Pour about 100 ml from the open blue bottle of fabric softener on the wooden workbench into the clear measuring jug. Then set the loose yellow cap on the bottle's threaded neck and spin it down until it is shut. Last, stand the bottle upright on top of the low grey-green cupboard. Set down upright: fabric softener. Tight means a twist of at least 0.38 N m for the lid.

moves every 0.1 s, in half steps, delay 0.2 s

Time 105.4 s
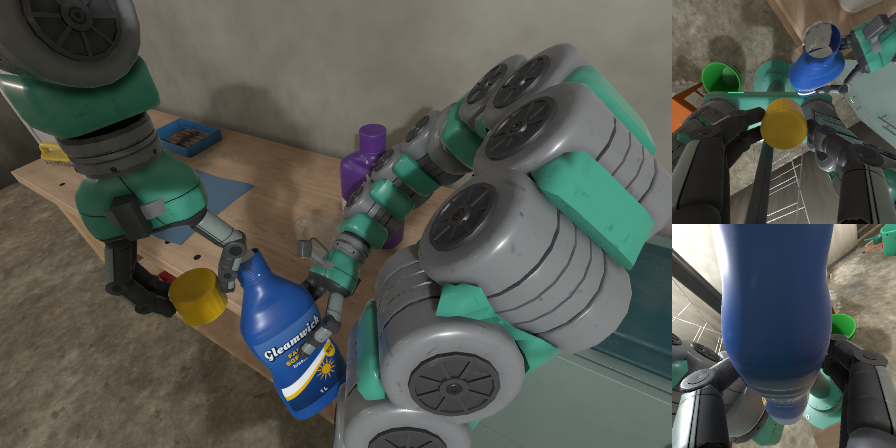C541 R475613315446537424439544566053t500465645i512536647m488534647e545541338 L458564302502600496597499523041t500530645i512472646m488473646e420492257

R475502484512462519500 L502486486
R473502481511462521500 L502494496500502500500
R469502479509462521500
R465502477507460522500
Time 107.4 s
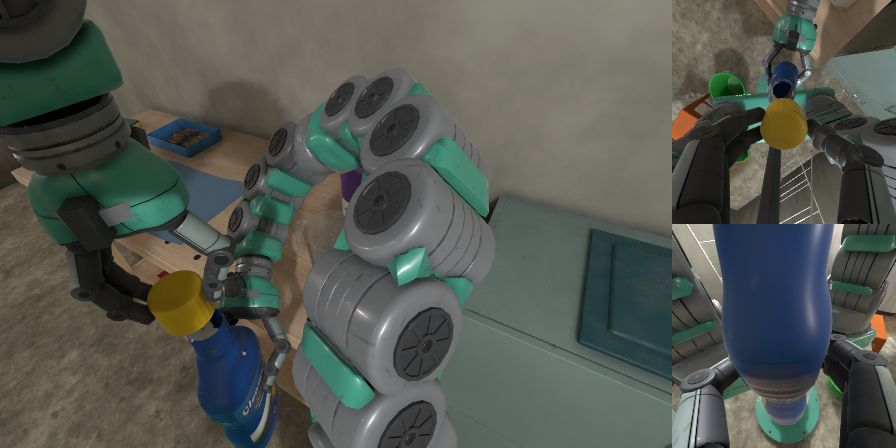C541 R457616302497537407400500503053t500465645i512536647m488534647e505548355 L459559297500600500599500516041t500530645i512472646m488473646e417491250

Le474502525
Le477504525
Le477504525
Le478506527
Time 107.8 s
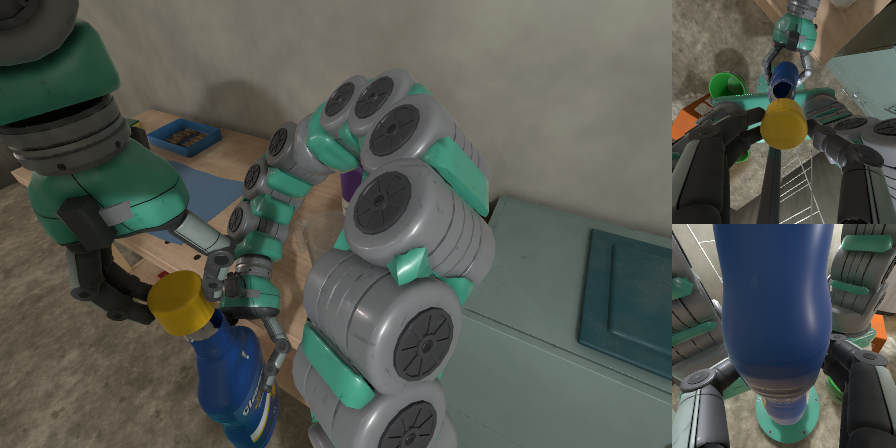C541 R457616302497537407400500503053t500465645i512536647m488534647e505548355 L459559297500600500599500516041t500530645i512472646m488473646e412491256

Lm500522494e478506527
Le481506527
L500504500507496502500
L498510501515488506500
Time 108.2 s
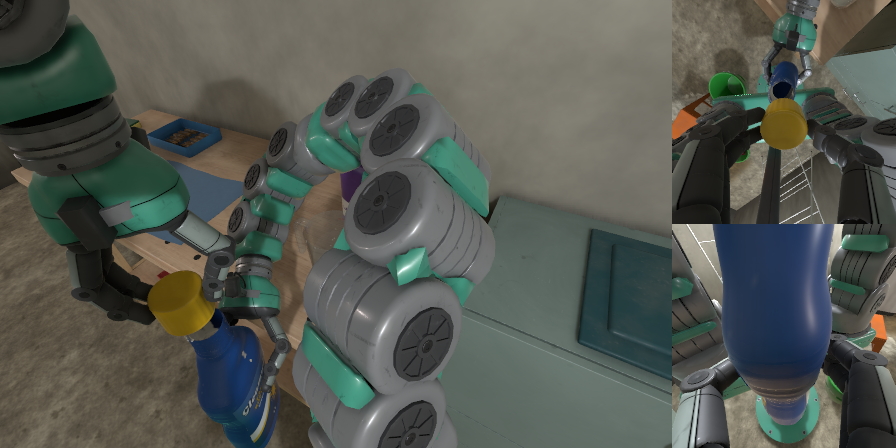C541 R457616302497537407400500503053t500465645i512536647m488534647e505548355 L459559297500600500599500516041t500530645i512472646m488473646e407492261

L498516501523480507500
L501520502526478508500
L500516500522482506500e519504453
hold
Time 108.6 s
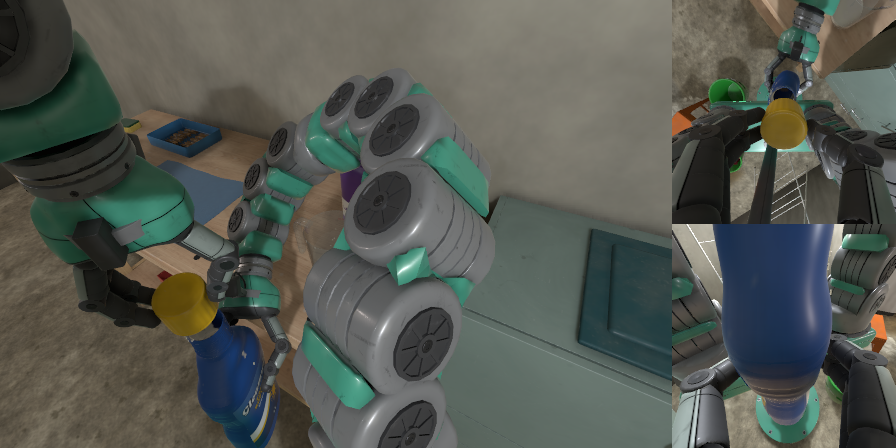C541 R457616302497537407400500503053t500465645i512536647m488534647e505548355 L458561298496599511597501525041t500530645i512472646m488473647e409492256

L500502500503498500500
hold
hold
L497502500500500497500
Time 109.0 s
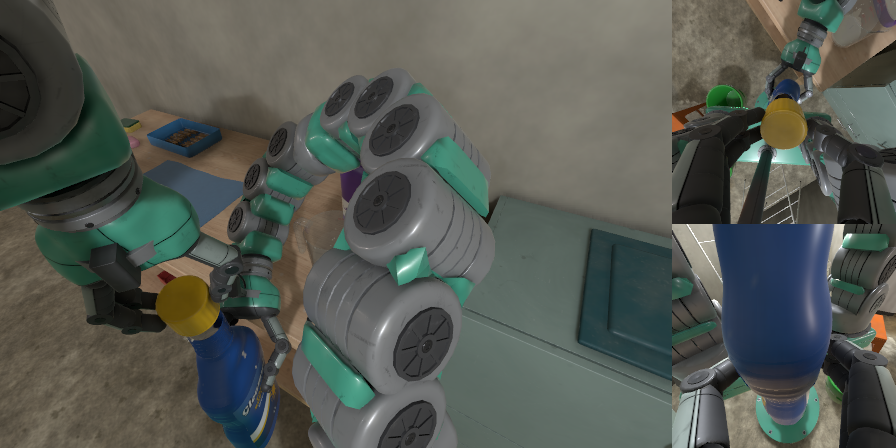C541 R457616302497537407400500503053t500465645i512536647m488534647e505548355 L459563298493598518595501531041t500530645i512472646m488473647e411492250

L493506500504502489500e475504481
L487510500508502481500e454508460
L483512501513502470500e435516444
L480512500513502467500e425520442
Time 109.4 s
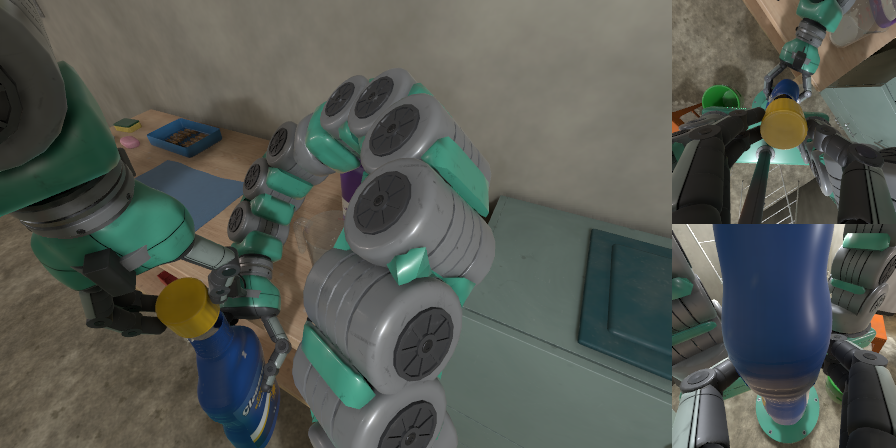C541 R457616302497537407400500503053t500465645i512536647m488534647e505548355 L458564298498598520595496530041t500530645i512472646m488473647e409493249

L484518502511504474500e442522454
L490520500509502483500e464518467
L498522501e490512480
L500518503e505506486
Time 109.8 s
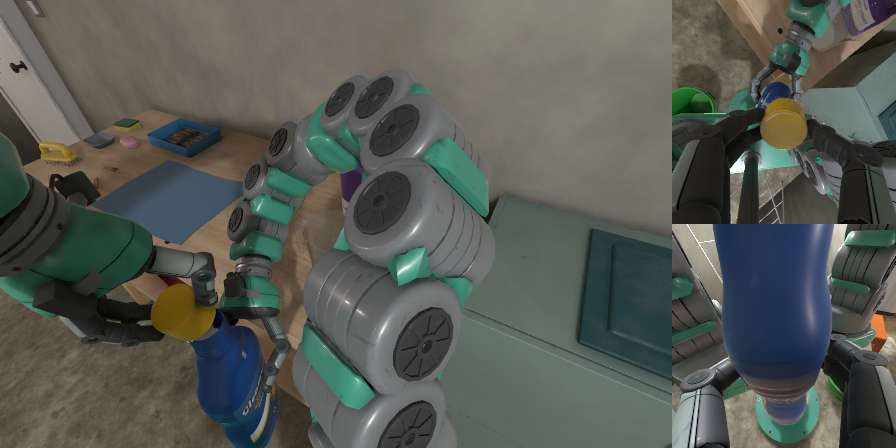C541 R457616302497537407400500503053t500465645i512536647m488534647e505549355 L455567299517595527593476528041t500530645i512472646m488473647e397496239

L503514508e518502497
L506508511496500501500m500523493e522498506
L506504511488500504500e533490523
L506502511482502509500e538486544
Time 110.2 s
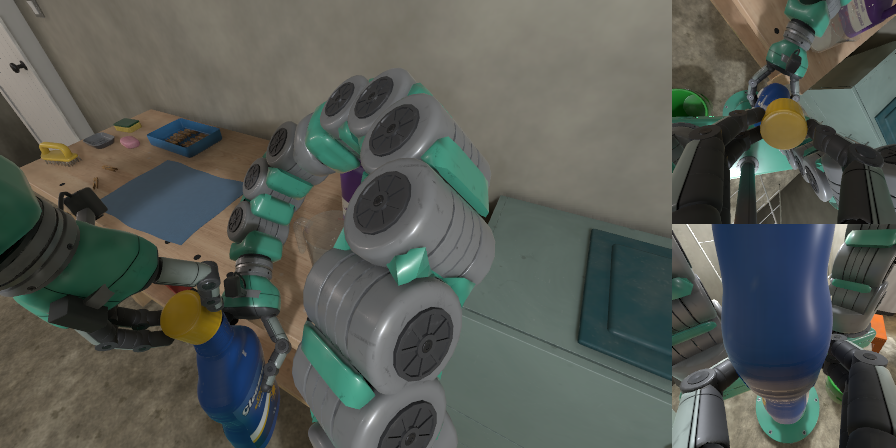C541 R457616302497537407400500503053t500465645i512536647m488534647e505548355 L455570300518594529592473528041t500530645i512472646m488473647e397498236

L507504512477502513500
L506506511474500515500
L504508509473500513500
L503510508473500513500
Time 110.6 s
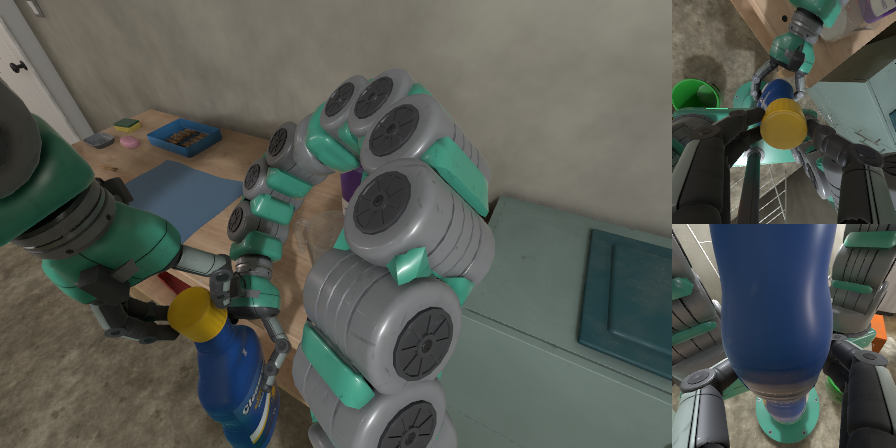C541 R457616302497537407400500503053t500465645i512536647m488534647e505549355 L456571302512598515594484530041t500530645i512472646m488473647e404496243

L504508505479500511500
L502510503484500509500
hold
hold
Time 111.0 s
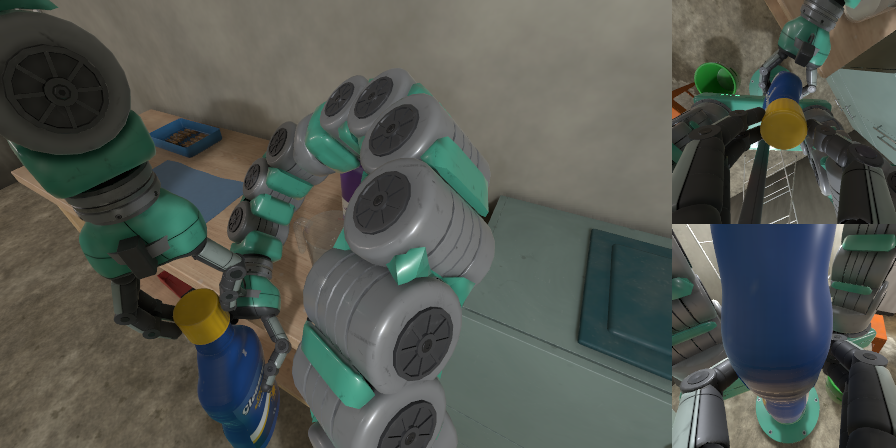C541 R457616302497537407400500503053t500465645i512536647m488534647e505549355 L457573302503600498595497532041t500530645i512472646m488473647e411495257

hold
L502506499
L502514499
L502520499
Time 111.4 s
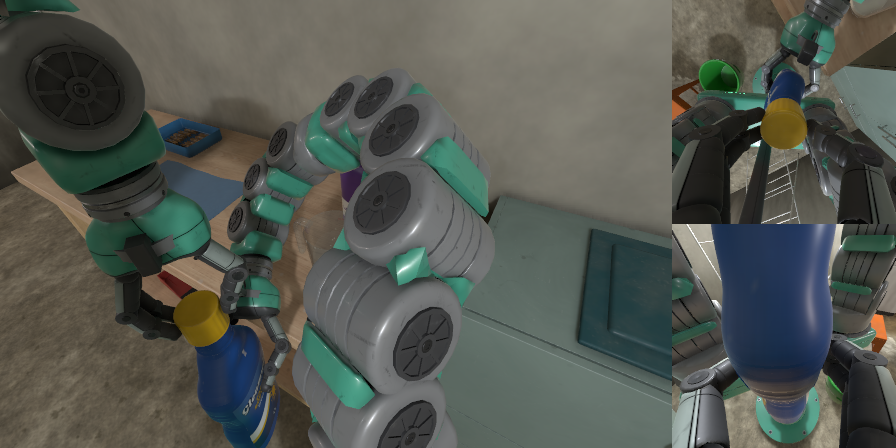C541 R457616302497537407400500503053t500465645i512536647m488534647e505549355 L457573302502600496595499532041t500530645i512472646m488473647e413495259

L499522498
L499518498
L499512498
hold
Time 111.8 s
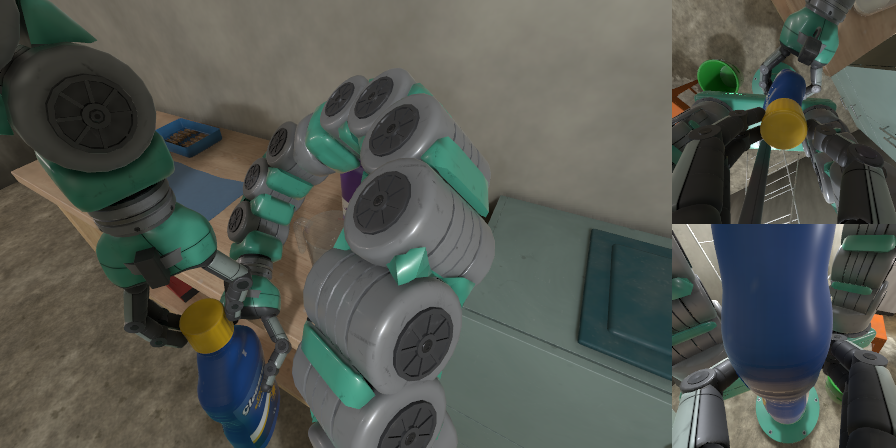C541 R457616302497537407400500503053t500465645i512536647m488534647e505549355 L457577302502600496595499532041t500530645i512472646m488473647e413496259

hold
hold
L500504500502542499500e475504524
L500504500502586496500
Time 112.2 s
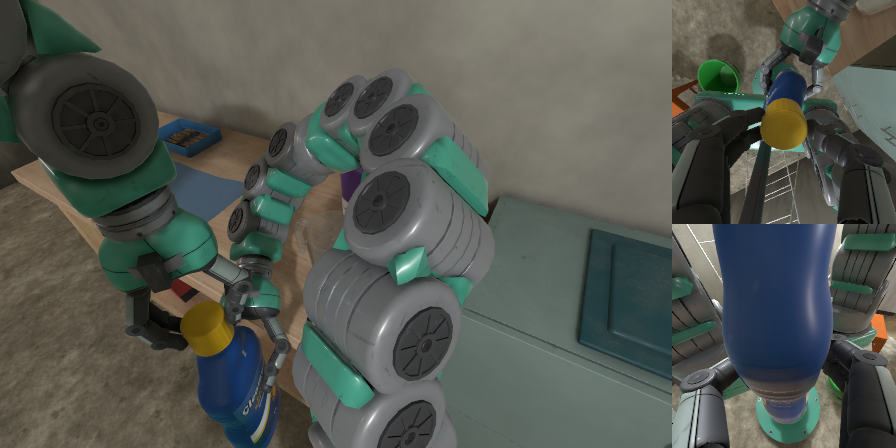C541 R457616302497537407400500503053t500465645i512536647m488534647e505549355 L457578302502600496595499532041t500530645i512472646m488473647e414496259

L500504500502608496500
L500504500502608496500e461516548
L502504499502608496500e463520551
L499504498502610496500e466524551
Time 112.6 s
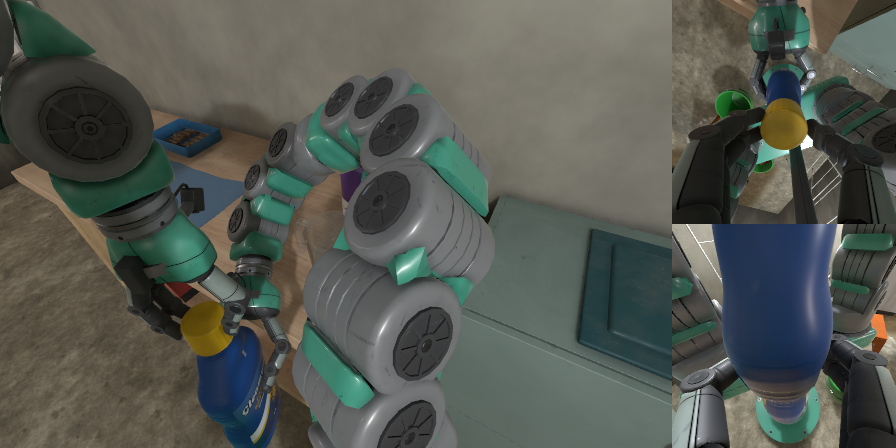C541 R457616302497537407400500503053t500465645i512536647m488534647e505549355 L457578302502600496597498476041t500530645i512472646m488473647e408497265

L499504498502610496500e469526549
L500504500502608496500e473528551
L501504502503608498500e479530551
L501504502503610498500e484528545
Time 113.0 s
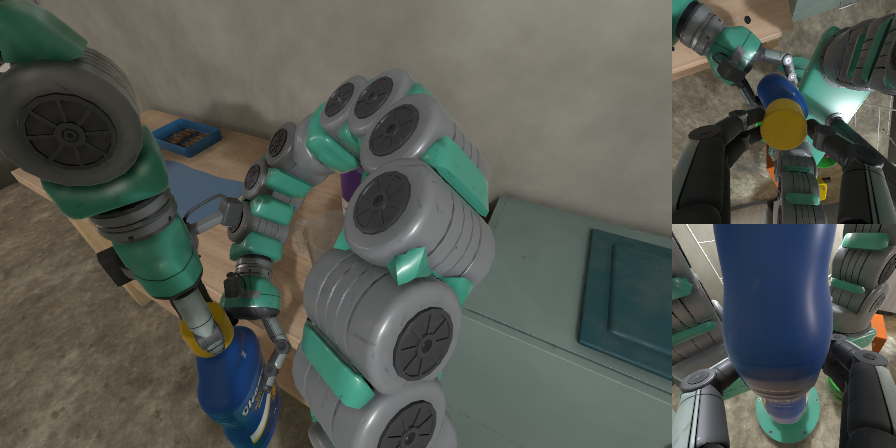C541 R457616302497537407400500503053t500465645i512536647m488534647e505549355 L457578302502600496554496416041t500530645i512472646m488473647e400502275

L500502500502610496500e490520530
L500502500502608496500e497510512
L500504500502608496500e501502502
L501504502503610498500e501502502
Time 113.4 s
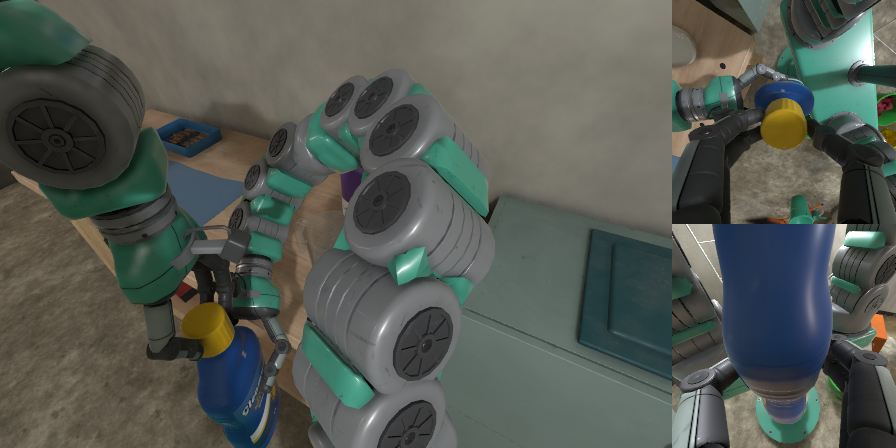C541 R457616302497537407400500503053t500465645i512536647m488534647e505549355 L457578302502600497481497402041t500530645i512472646m488473647e397507283

L501504502502610496500e501502502
L500504500502608496500e499504506
L498504501502608496500e498504504
L500504500502608496500e498504504
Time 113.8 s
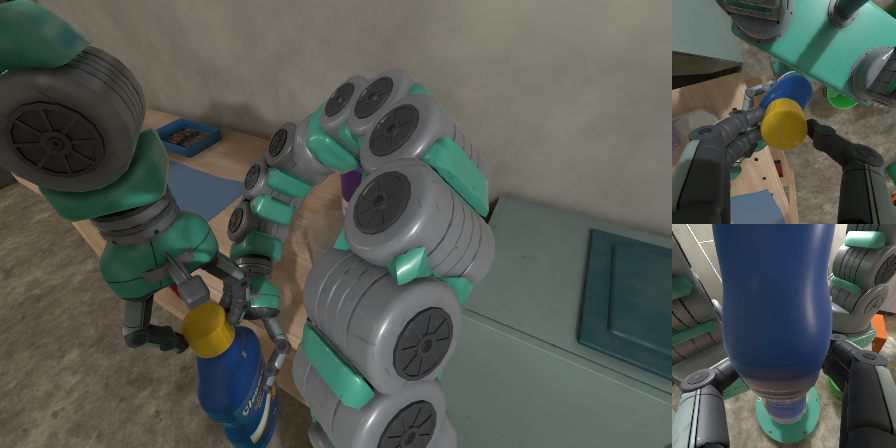C541 R457616302497537407400500503053t500465645i512536647m488534647e505549355 L457579302502600497418500442041t500530645i512472646m488473647e396507284

L501504502502610496500e500504503
L501504502502610496500e499504506
L498504501503610498500e500504503
L498504501503602498500e499506508
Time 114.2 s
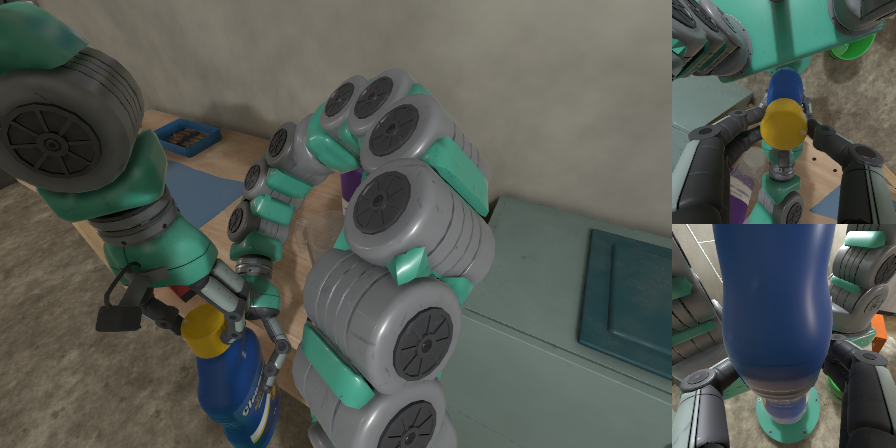C541 R457616302497537407400500503053t500465645i512536647m488534647e505549355 L457579302502600497401503514041t500530645i512472646m488473647e396508284

L501502502502566499500e499508511
L501502502500528500500e500506507
hold
hold
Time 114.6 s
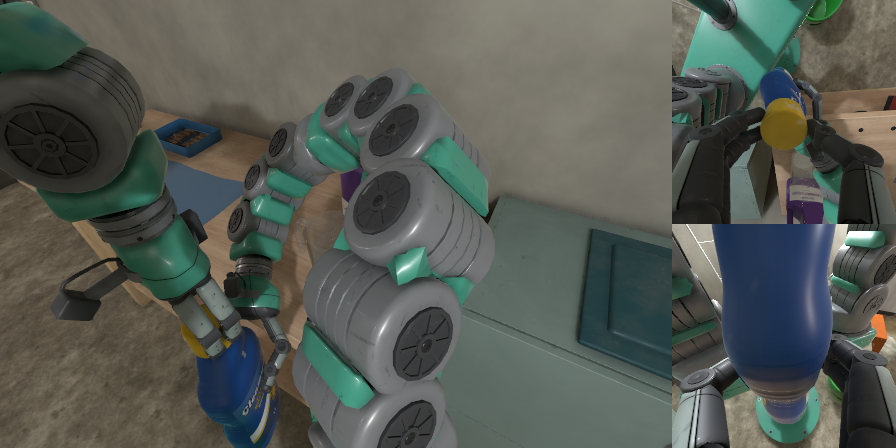C541 R457616302497537407400500503053t500465645i512536647m488534647e505549355 L457579302502600497425504566041t500530645i512472646m488473647e395509286

L498504501500526500500e503494490
L498504501502554499500e505492486
L500504500502568499500e504492489
L500504500500566497500e500498497
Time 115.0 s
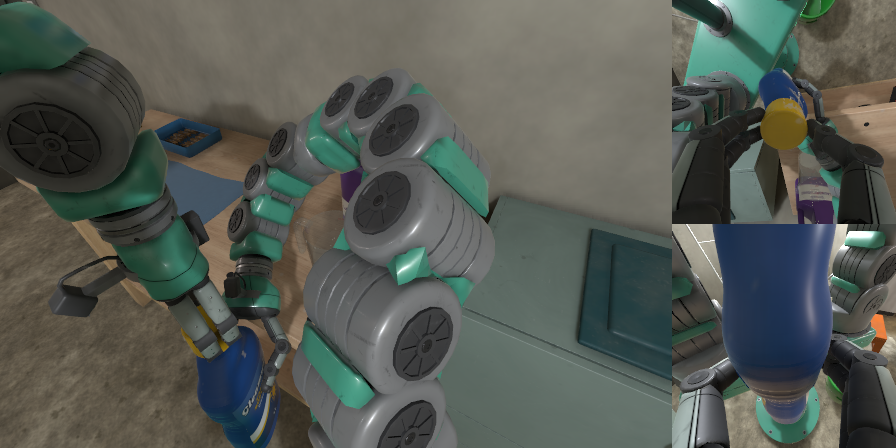C541 R457616302497537407400500503053t500465645i512536647m488534647e505549355 L457579302502600497434504575041t500530645i512472646m488473647e395508285

L501504502500544497500
hold
hold
L500502500501504502500
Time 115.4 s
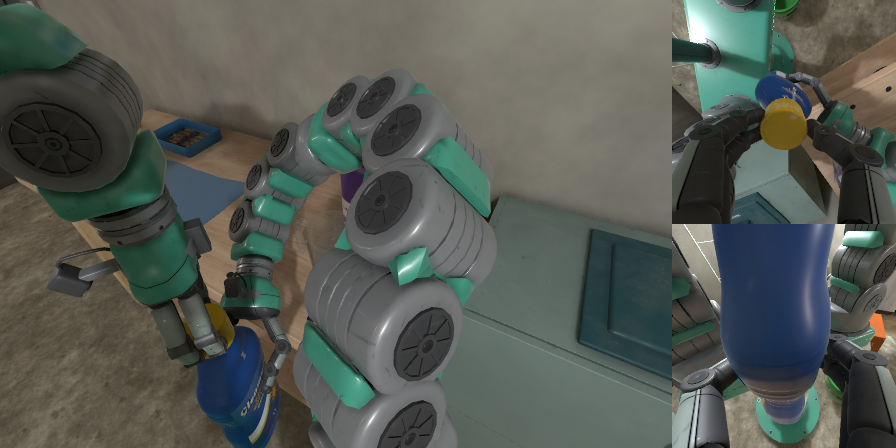C541 R457616302496537407400500504053t500465645i512536647m488533647e506549355 L457579302503600497464504593040t500530645i512472646m488473647e396507284

hold
Lt500477493i500519495m500518495
Lt500492499i500507499m500506499
Lt500501500i500499500m500499500
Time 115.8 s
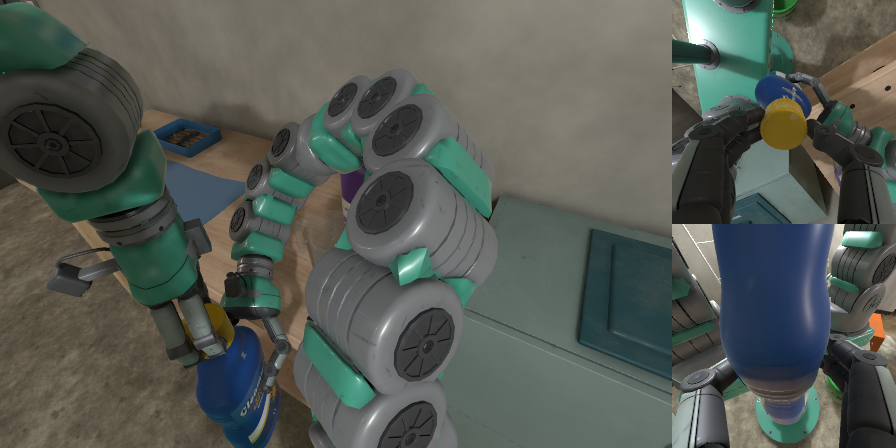C541 R457616302496537407400500505053t500465645i512536647m488533647e506549355 L457579302502600497464504593041t500530645i512472646m488473647e396507284

Lt500501500i500499500
Lt500501500i500498500m500498500
Lt500502500i500498500m500498500
Lt500506500i500494500m500493500
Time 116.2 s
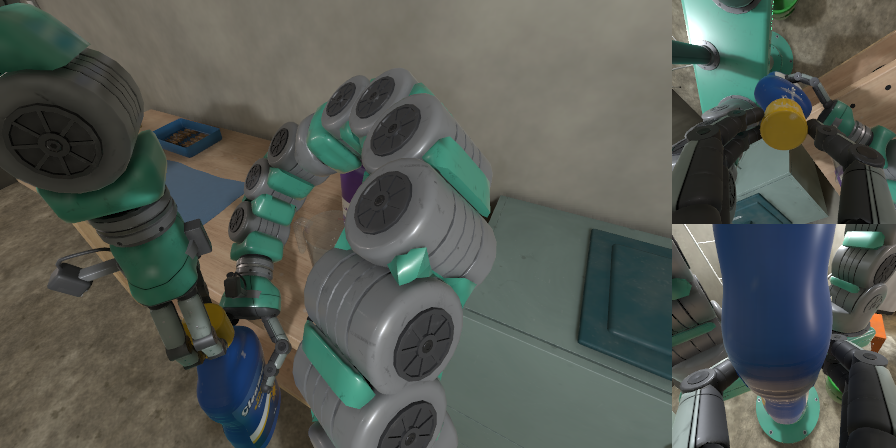C541 R457616302497537407400500504053t500465645i512536647m488533647e506549355 L457579302502600497465503593045t500532645i512470647m488471647e396507284

Lt500512500i500489500m500486500
Lt500513500i500487500m500484500
Lt500508500i500490500m500489500
Lt500504500m500496500
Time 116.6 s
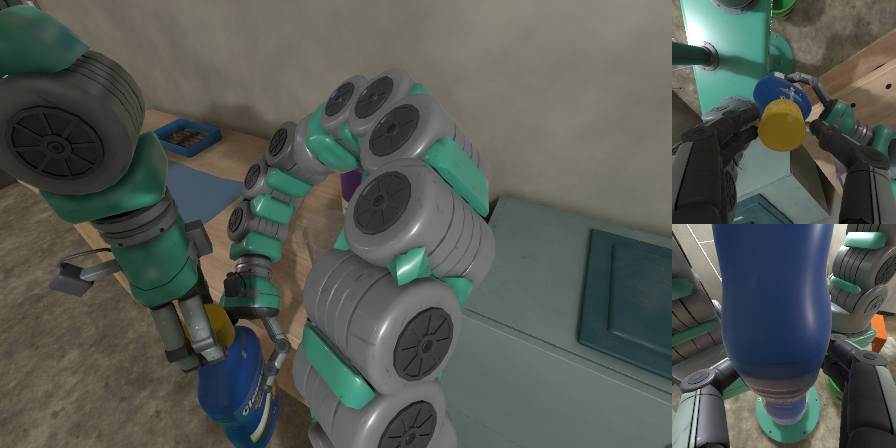C541 R457616302497537407400500503053t500465645i512536647m488533647e505548355 L457579302502600497465503594061t500540645i512463647m488462647e396507284

hold
hold
hold
hold
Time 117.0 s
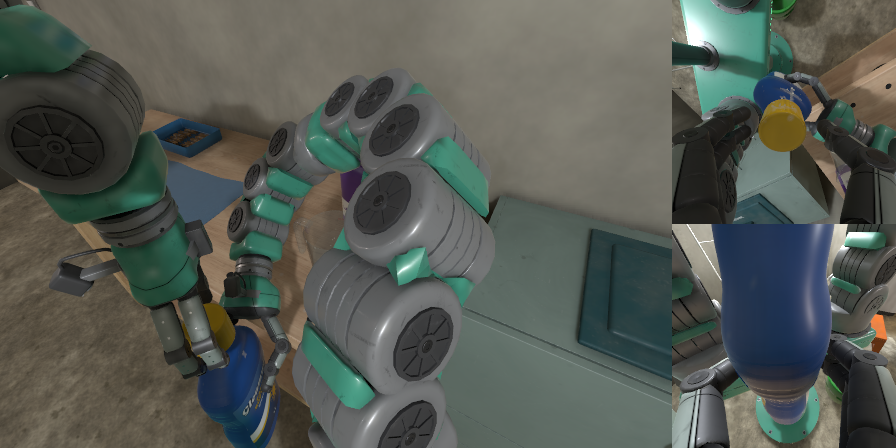C541 R457616302497537407400500503053t500465645i512536647m488533647e505548355 L457579302502600497465503594074t500546645i512456647m488455647e396507284

L500492500
R502496503500502500500 L498480501
R510494507500508500500 L491468504500496500500e498482484
R521494511500516500500 L480462507500492500500e495472471
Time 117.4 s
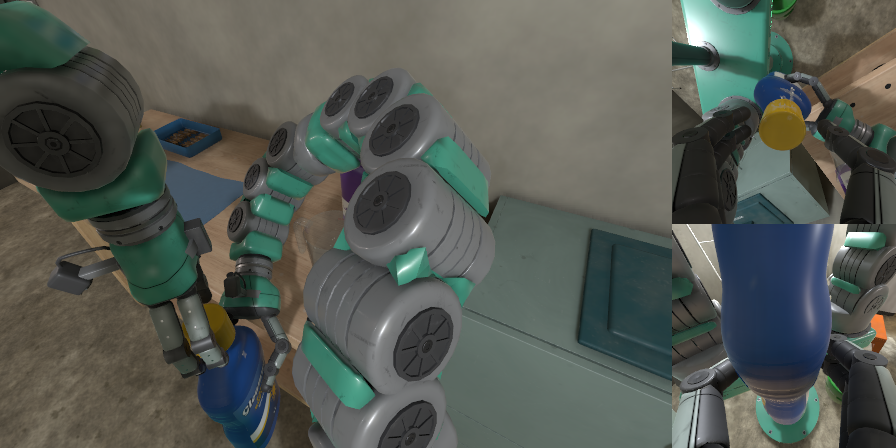C541 R457616302497537407400500503053t500465645i512536647m488533647e505548355 L457578302502600497465503594074t500546645i512456647m488455647e396507284

R536490520500528500500 L461462515500486500500e487470460
R548488526500536500500 L447468523498480501500e476478465
R556486530500542500500e641508450 L431478535500472500500e464492482
R557486532500544500500 L426490544500470500500e456504496
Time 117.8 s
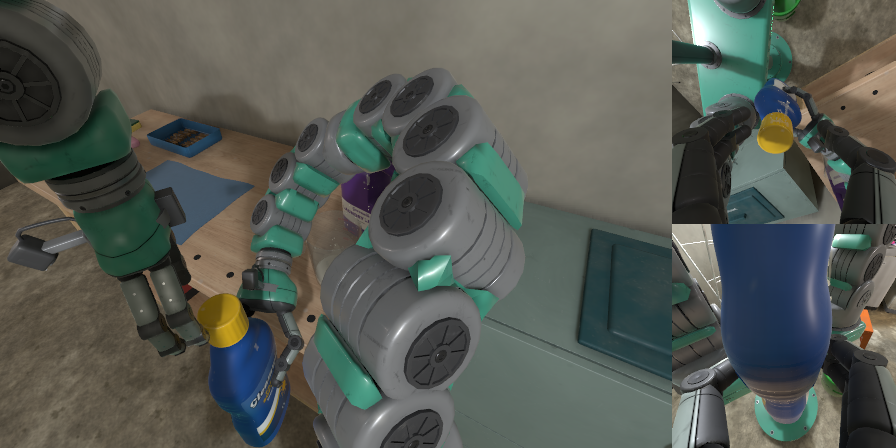C541 R462614305484537409402500517053t500465645i512536647m488533647e516548353 L451571304503600497459504591074t500546645i512456647m488455647e394502279

R557484535501546502500 L430498546500470500500e467502493
R560484535500546500500 L440504546501474502500e483496488
R564482534500546500500 L456504538501480502500e494496492
R567482535500548500500 L469502529501486502500e499496496
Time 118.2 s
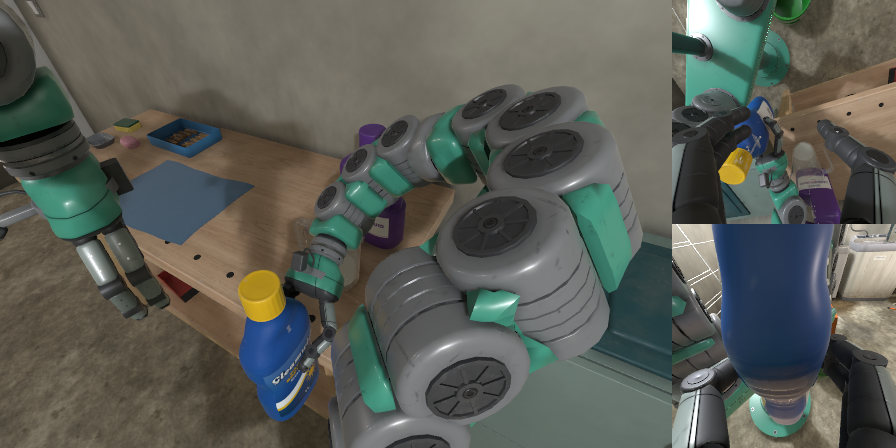C541 R473612312455538419412499548053t500465645i512536647m488533647e544550341 L437569313504600497441505581074t500546645i512456647m488455647e386502276

R572480538502548499500e580476404 L483500518501492502500e502496496
R577476544499548498500e559458412 L493500508501496502500
R583472550499548498500e553462414
R586470553500550500500e555480410
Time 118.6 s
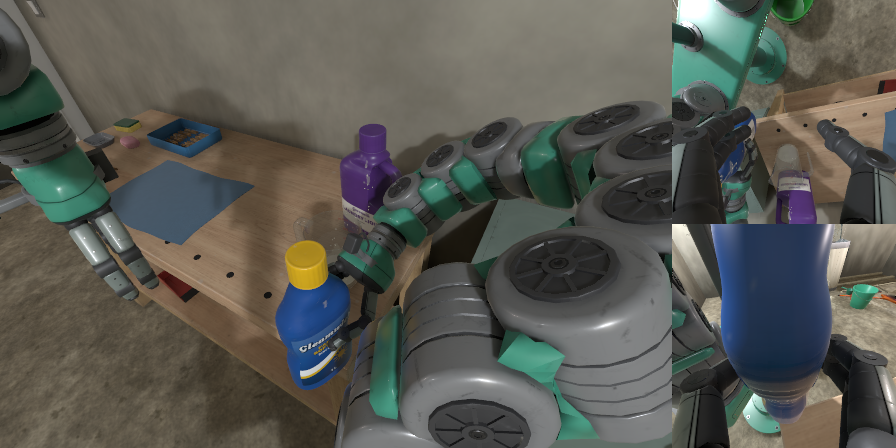C541 R487608320431538439434499575053t500465645i512536647m488533647e565548322 L431569318503600498434504575074t500546645i512456647m488455647e385501275

R589470553502550499500e550490411
R590470555502550499500e544492416
R589470553500548500500e536494422
R587470552500548500500
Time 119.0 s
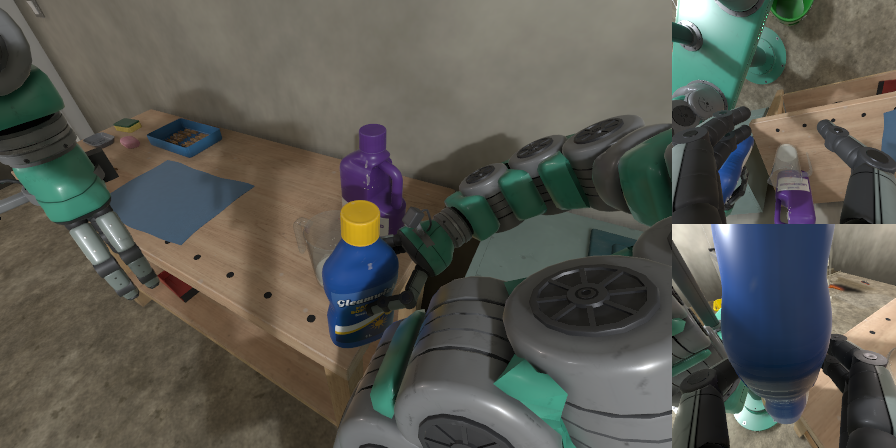C541 R505603331414539468465499594053t500465645i512536647m488533647e576543304 L431569318503600498434504575074t500546645i512456647m488455647e385501275

R589470553500548500500
R589472553500550500500
R592480548502550499500e512488443
R598490546502550499500e511486449
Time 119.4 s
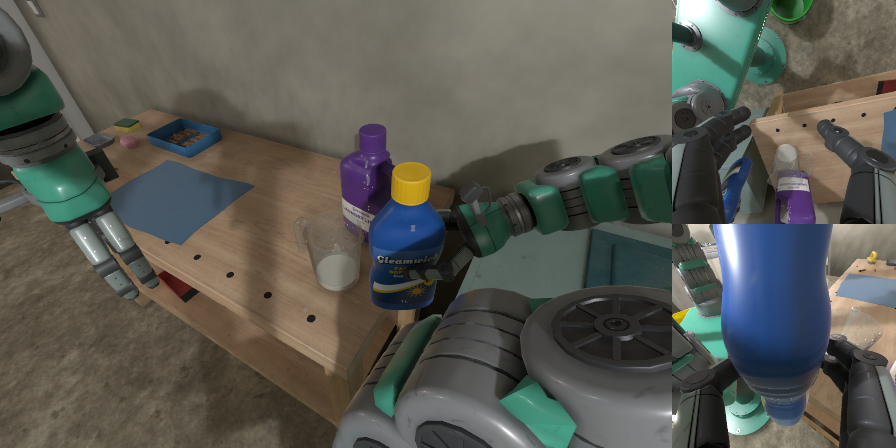C541 R523597343408539499499500600053t500465645i512536647m488533647e582542289 L431569318503600498434504575074t500546645i512456647m488455647e385501275

R606506540502550499500e515500451
R611518533500550500500
R616528530499550498500
R617534528499550498500
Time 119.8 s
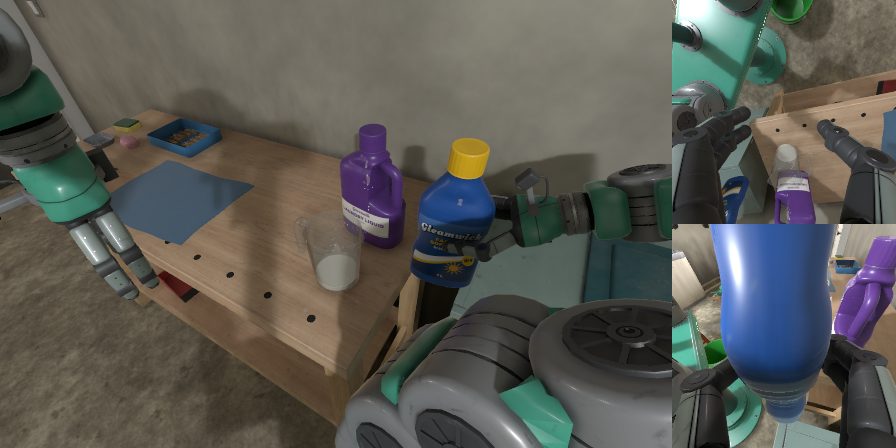C541 R544597352414539531534499594053t500465645i512536647m488533647e586541278 L431569318503600498434504575074t500546645i512456647m488455647e385501275

R616534527500550497500e518516464
R616534527500550497500e514514469
R604534524499544498500e513520475
R590534522500538500500e513528477
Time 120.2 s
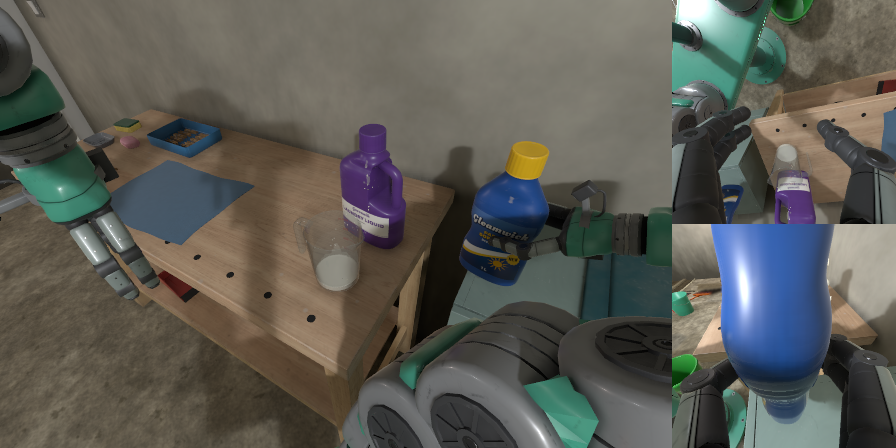C541 R568604358430540559564499577053t500465645i512536647m488534647e590546268 L431569318503600498434504575074t500546645i512456647m488455647e385501275

R566534517502530499500e511528484
R541532514502520499500e508520494
R520530510499512498500e508510504
R506526505499504498500e506504508
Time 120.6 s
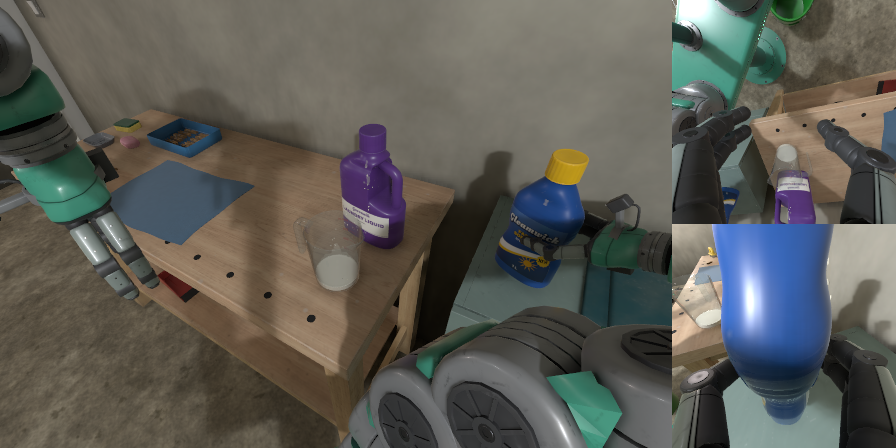C541 R586611362446540574581499559053t500465645i512536647m488534647e593551264 L431569318503600498434504575074t500546645i512456647m488455647e385501275

R500518500e506504505
R500510500e504504502
R500504500e503502500
Re501500502
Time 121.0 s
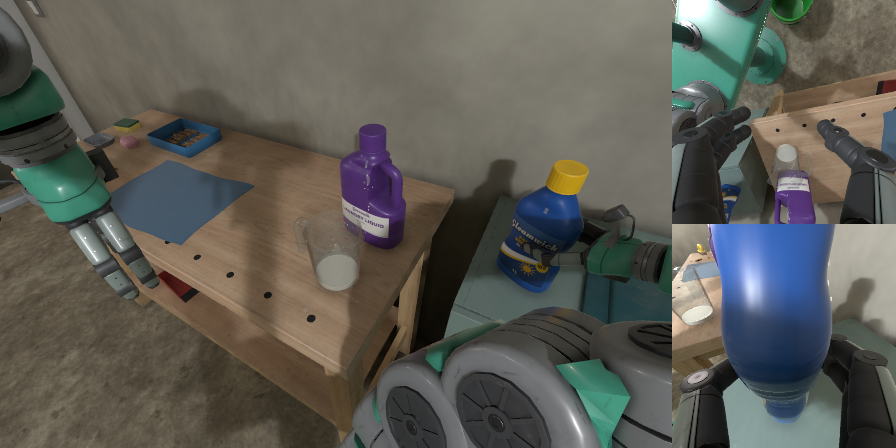C541 R587616363449540576583498556053t500465645i512536647m488533647e595553265 L431569318503600498434504575074t500546645i512456647m488455647e385501275

R502500499
hold
hold
R500500500
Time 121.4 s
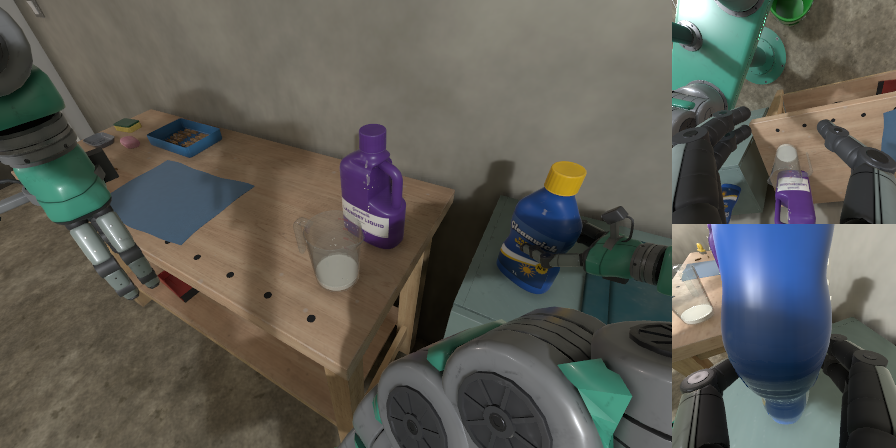C541 R587617363449541576583498556053t500465645i512536647m488533647e595554265 L431569318503600498434504575074t500546645i512456647m488455647e385501275

R500504500
hold
hold
R500506500t500528492i500477495m500476494
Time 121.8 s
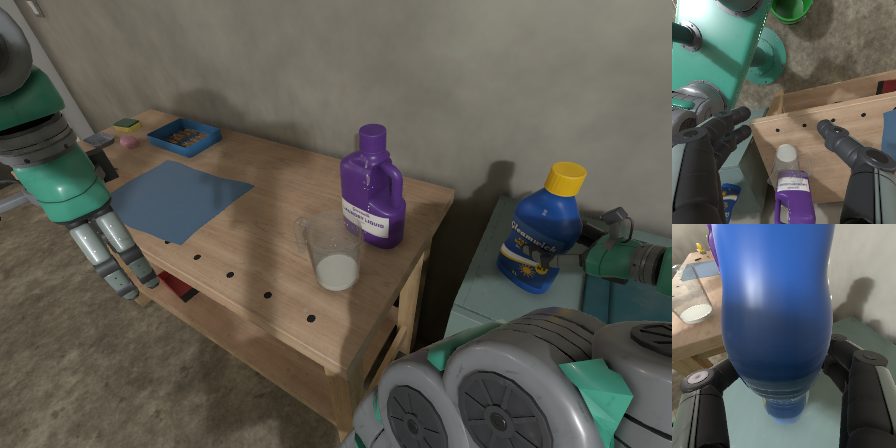C541 R587617363449540576583498556053t500465645i512536647m488534647e595554265 L431569318503600498434504575074t500546645i512456647m488455647e385501275

Rt500513498i500489499m500489498
Rt500499500i500500501m500500501
Ri500501500m500501500
Rt500498500i500501500m500501500
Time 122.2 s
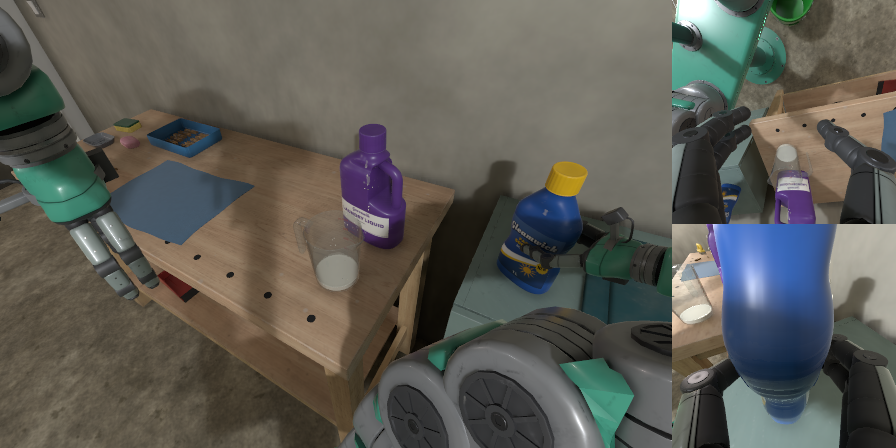C541 R588617363449540576583498556054t500465645i512537647m488534647e596554265 L431569318503600498434504575074t500546645i512456647m488455647e385501275

Rt500498500i500501499m500501499
Rt500496500i500502500m500503500
Rt500491500i500509499m500510499
Rt500486500i500514499m500515499
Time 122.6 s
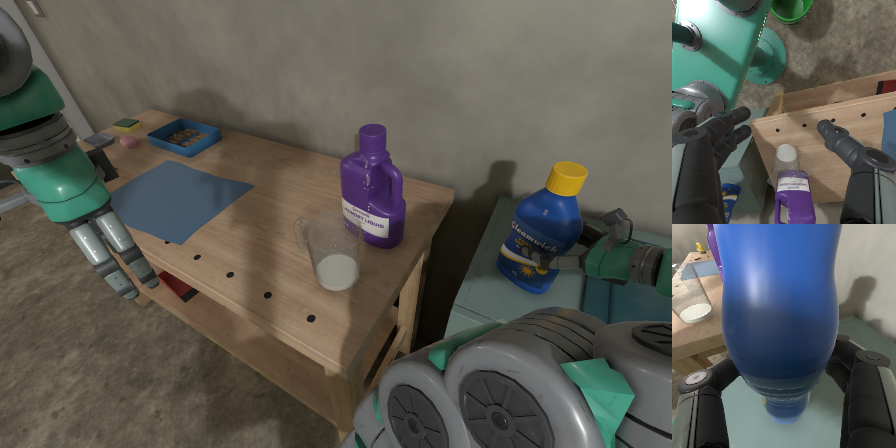C541 R588618363449541576583498556059t500462645i512540647m488537647e596555265 L431569318503600498434504575074t500546645i512456647m488455647e385501275

Rt500486500i500514499m500515499
Rt500490500i500508500m500510500
hold
Rm500501500
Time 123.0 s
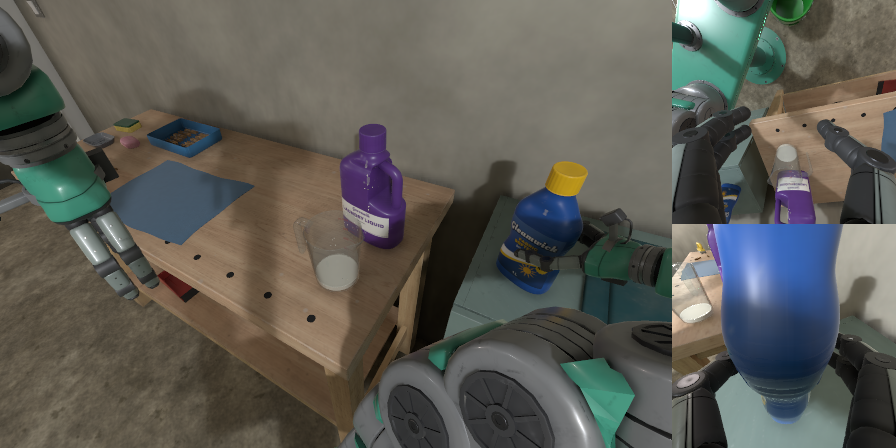C541 R587618363449541576583498556087t500448645i512553646m488552646e596555265 L431569318503600498434504575074t500546645i512456647m488455647e385501275

hold
hold
hold
hold
